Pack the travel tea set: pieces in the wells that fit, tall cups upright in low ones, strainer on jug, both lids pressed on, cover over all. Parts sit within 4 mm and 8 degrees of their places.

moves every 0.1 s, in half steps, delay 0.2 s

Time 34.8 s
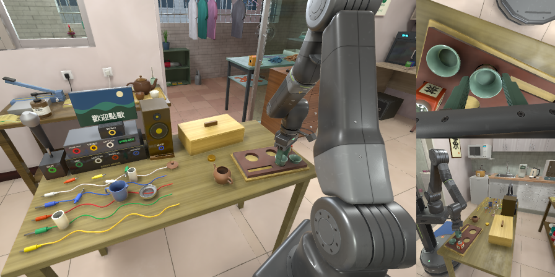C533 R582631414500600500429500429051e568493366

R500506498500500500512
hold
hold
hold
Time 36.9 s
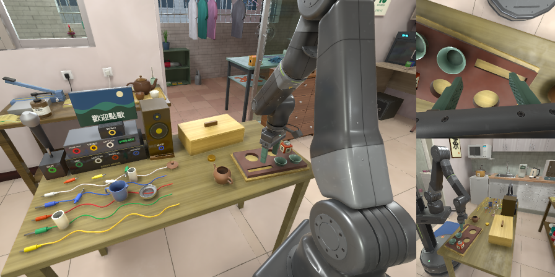C533 R563623408500600500426500433080e559488358

R381488465500506502500
R381490465500508502505
R387494466500508502500
R400500471500506502500
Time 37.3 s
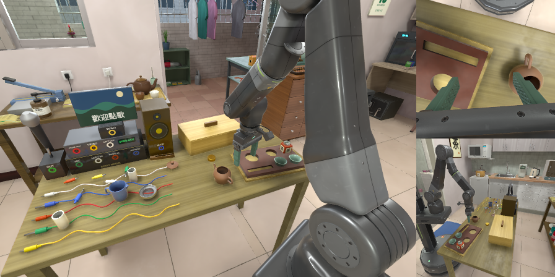C533 R534620400501600500422501437091e544485348

R432512481500504500500
R467520490
R490514495498502502500
R498504498
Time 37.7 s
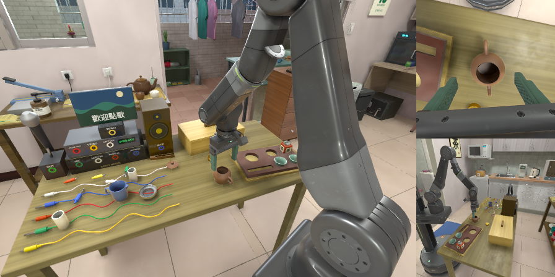C533 R519622395501600501420501440091e536486345

hold
hold
hold
hold
hold
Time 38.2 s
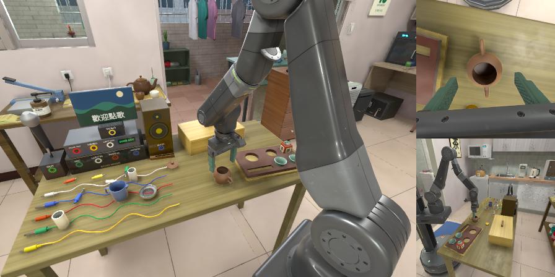C533 R518623395500600500420500441091e535488346

R502498500
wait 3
R502514498
R502532498502500500500
R502546498
R502550498
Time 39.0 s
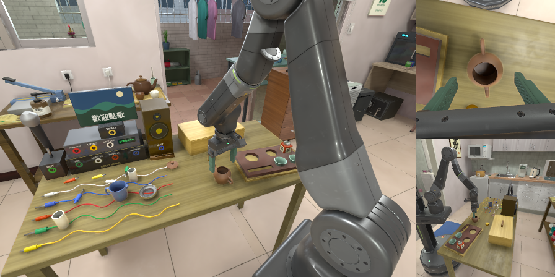C533 R518624395500600500420500441091e534488347

R502544500
R500532500
R500516498
hold
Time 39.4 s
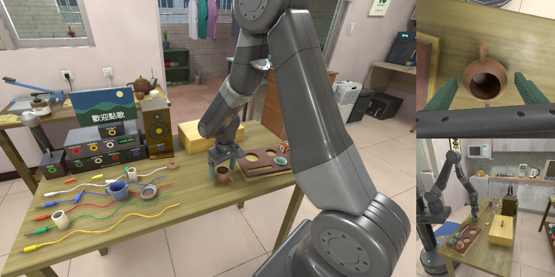C533 R519635395500600500420500441091e530494354

hold
R502498498500500500475
hold
hold
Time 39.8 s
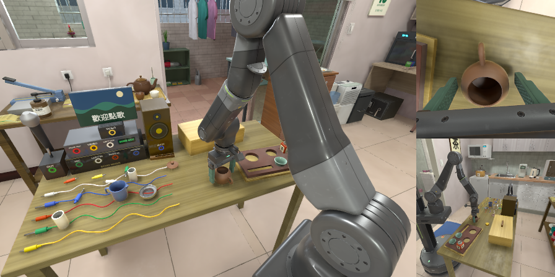C533 R518637395500600500420500441091e528495355

hold
hold
hold
hold
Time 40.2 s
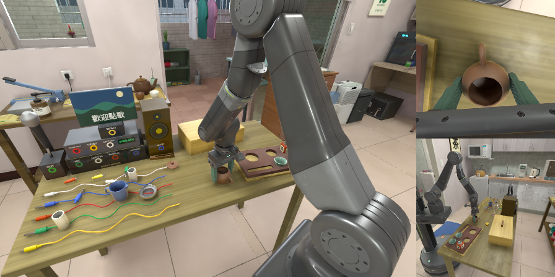C533 R519637395500600500420500441071e528495355

hold
R502480500
R506460504500508500500
R519450515500530500500
R534452526500552500500
R543464533500564500500
R545478535500568500500
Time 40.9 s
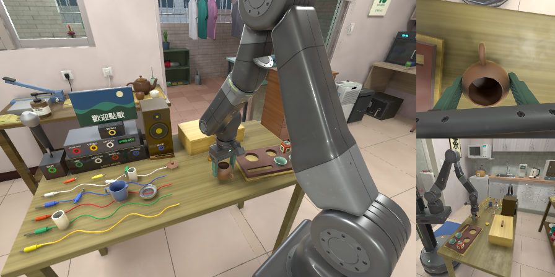C533 R520630397500600500414500449071e533491352

R543488535500568500500
R545494535500570500500
R545496535500570500500
R545496533502568500500
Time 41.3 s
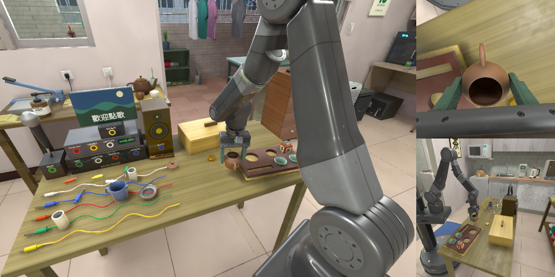C533 R530624405500600500400500497071e540489353

R545496535502568500500
R545496535500570500500
R545498533500570500500
R543500533500570498500
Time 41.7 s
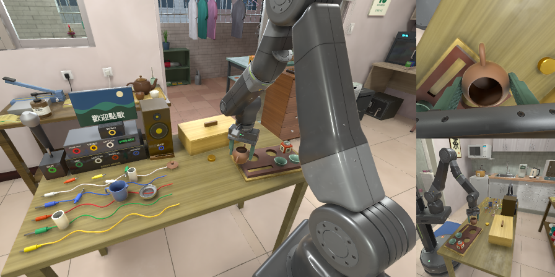C533 R539624413500600500413500549071e545491358

R543502535500568498500
R543506533502564500500
R532514524502548500500
R517520513500530500500
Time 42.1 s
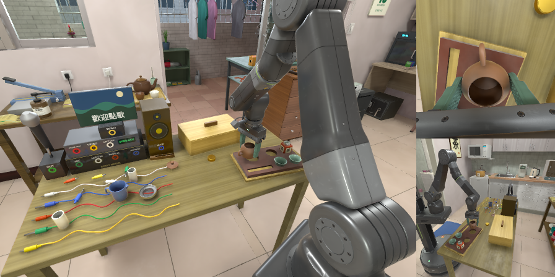C533 R549624421500600499450501586071e550493363

R506512504500514500500
R502502498
hold
hold
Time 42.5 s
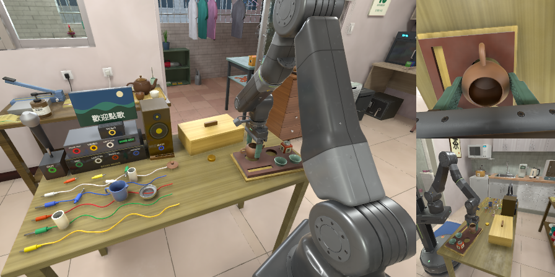C533 R554628425500600499474501597071e552496368

hold
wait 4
R498510496
R498522496502502500500
R498524498
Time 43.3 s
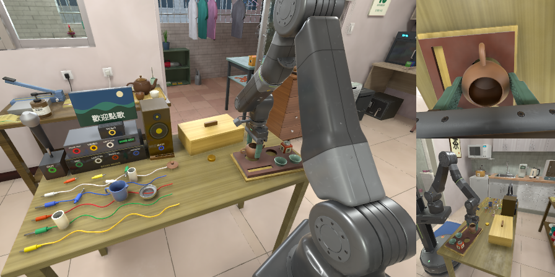C533 R554628425500600499474501596071e552496368

R500520498
R500514498
R500506498500500500512
hold
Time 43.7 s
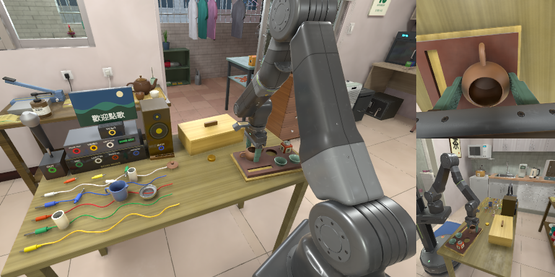C533 R553633425500600500475500597071e551499371

hold
hold
hold
hold
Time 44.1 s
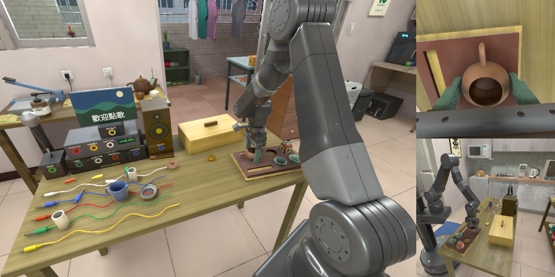C533 R553634425500600500475500597083e551499371

hold
hold
R500478498
R496456496
R479440489
